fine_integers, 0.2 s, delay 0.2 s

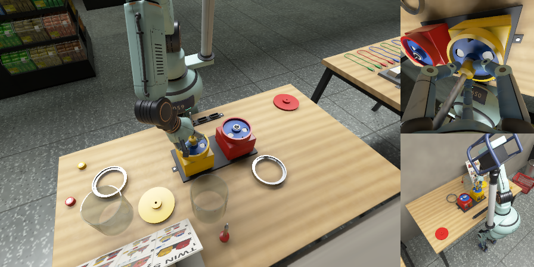R 357 -49 158, -18 43 -89, -63 -74 -23, 27, tips 0 -21 146, 20 8 145, -17 12 145. Base. Camera 793 -185 718, -61 24 -76, 39 92 -3
35673,-4930,15788,-25962,8858,4453,2660,0,-2137,14562,1991,848,14495,-1708,1205,14498,0,0,0

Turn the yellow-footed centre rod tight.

35627,-4983,15794,-25038,10590,4087,1157,0,564,12964,-1366,-784,12134,1192,-995,12198,-4,14,-1
